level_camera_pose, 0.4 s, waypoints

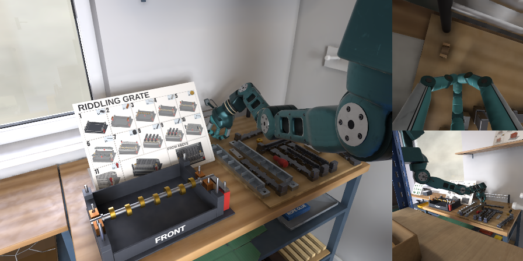R 77 535 975, -17 91 38, 96 7 26, 0, tips 0 -7 149, 6 3 149, -6 3 148. Base. Camera 562, -1 46 89, 100 1 0
R519634494483591538596507526000t500500500i500500500m500500500 B500500500

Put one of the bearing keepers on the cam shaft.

R520625492483591539596507525000i497498499m502499499
